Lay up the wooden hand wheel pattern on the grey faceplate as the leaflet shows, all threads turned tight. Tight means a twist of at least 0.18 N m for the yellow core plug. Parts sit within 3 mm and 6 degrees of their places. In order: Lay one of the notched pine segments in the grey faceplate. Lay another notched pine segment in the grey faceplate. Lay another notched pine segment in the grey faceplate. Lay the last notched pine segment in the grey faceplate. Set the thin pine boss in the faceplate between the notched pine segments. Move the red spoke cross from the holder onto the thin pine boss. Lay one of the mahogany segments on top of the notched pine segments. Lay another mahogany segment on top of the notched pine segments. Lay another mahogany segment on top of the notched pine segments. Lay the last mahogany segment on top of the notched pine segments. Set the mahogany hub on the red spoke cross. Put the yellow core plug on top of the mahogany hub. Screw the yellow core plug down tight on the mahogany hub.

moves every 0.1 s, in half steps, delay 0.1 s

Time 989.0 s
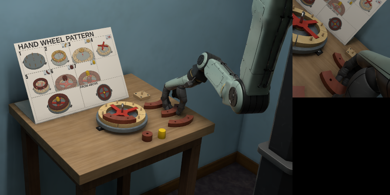C527 R541710639500600500427500568028t520531649i531578650m508579650r487548579e583642538

Rt501521494i498491497m499493496r500500497
Rt503532489i498486495m499488494r500500496
Rt503530490i498485495m499487494
Rr500500497
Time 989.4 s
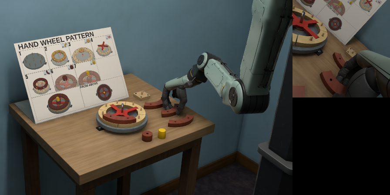C527 R541710639500600500427500568025t519534648i530577650m508578649r487549577e583642538

R500490500m499486494r500500497
R500478498r500500497
R491458493500496498500m500486495r500501497
R478440484500488500500r500501497
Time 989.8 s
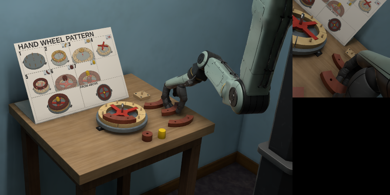C527 R541708639500600500427500568024t519534648i530577649m508578649r487549573e584642538

R463440472500480500500
R450452461500472500500r500501497
R439470454498466500500
R435488452498464500500
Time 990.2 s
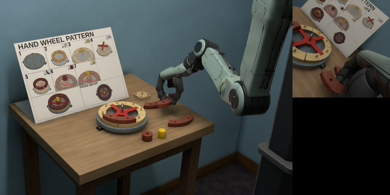C527 R533695633500600501418499557024t519534648i530577649m509578649r487550570e583642536

R433496453498462500500r500502499
R435500450498462500500
R439500452500466502500
R443500455500468502500
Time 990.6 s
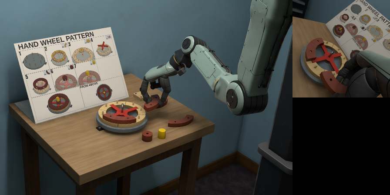C527 R519694622501600500405501532024t519534648i530577649m509578649r487552568e581642537

R459500468498476502500
R474500481498484502500
R485500491
hold
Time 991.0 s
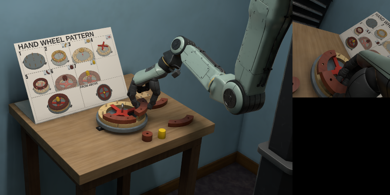C527 R510694614500600501401500514024t519534648i530577649m509578649r487552568e579642539

hold
R500500500498502502500
R500500500498504502500
R500502500500506502500
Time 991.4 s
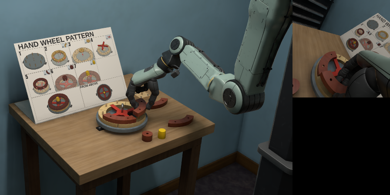C527 R509694614499600500401499514024t519534648i530577649m509578649r487552568e579642539

R500506500
R500512500
R500518500
R500520500
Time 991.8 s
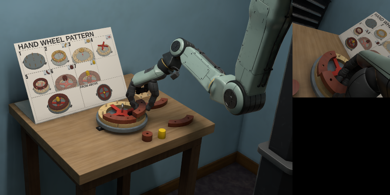C527 R509695614498600500401498516024t519534648i530577649m509578649r487552568e580642538

R500518500
R500512500
R500506500
R500502500
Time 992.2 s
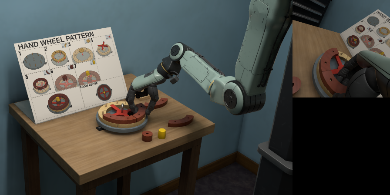C527 R509699614499600500401499516024t519534648i530577649m509578649r487552568e580642538

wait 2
Rt502515496i499492498m499493497
R500500500t499500500i500499500m500499500
Rt500499500i500501500m500501500
R500500500
Rt500500499i500501500m500501500
Ri500501500m500501500
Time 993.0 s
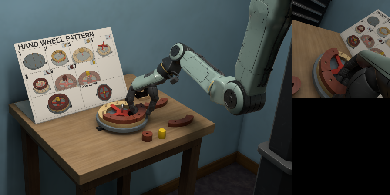C527 R509699614498600500401498516029t519531648i530579650m509580650r487552568e580642538

Rt500496500i500505500m500504500
hold
Ri500503500r500500501
Ri500501500r500498505
R500498500i500501500m500501500r500499506
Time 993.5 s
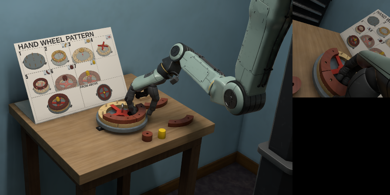C527 R509699614498600500401498516036t519528648i530583650m509583650r487552568e580642538

R500490500t500500501r500499506
R502482500500502500500i500501500r500499506
R512474501502504502500m499501500r500498505
R526470503504508504500r500498504
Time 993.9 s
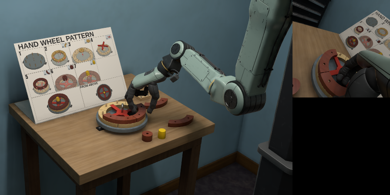C527 R509697614498600501402498517038t519528649i530584650m509584650r487550576e580642538

R547480505505516508500
R567492509507522511500
R584500512507526511500r500500501
R590502513505530510500
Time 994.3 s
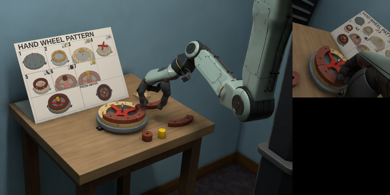C527 R521693616492599506405490530038t519528649i530584650m508585650r487548579e584643530

R592502515503530506500
R592502517500530504500
R586508515498530502500
R578518514496526500500
